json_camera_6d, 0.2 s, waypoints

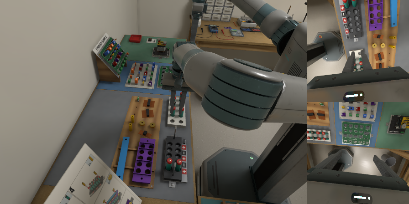R 211 -359 1013, -3 75 67, 18 -65 74, 128. L 95 34 786, -3 75 66, -99 -9 6, 24. Base. Camera 669, 3 -75 -67
{"right": {"position": [0.211, -0.359, 1.013], "rotation": [-0.984, -0.136, 0.114, 0.175, -0.653, 0.737], "gripper": 0.128}, "left": {"position": [0.095, 0.034, 0.786], "rotation": [-0.103, 0.652, -0.751, -0.994, -0.088, 0.059], "gripper": 0.024}, "base": [0.000, 0.000, 0.000]}

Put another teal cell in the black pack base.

{"right": {"position": [0.211, -0.359, 1.013], "rotation": [-0.984, -0.137, 0.113, 0.175, -0.652, 0.737], "gripper": 0.128}, "left": {"position": [0.095, 0.005, 0.863], "rotation": [-0.103, 0.663, -0.742, -0.994, -0.087, 0.060], "gripper": 0.024}, "base": [-0.001, 0.000, 0.000]}
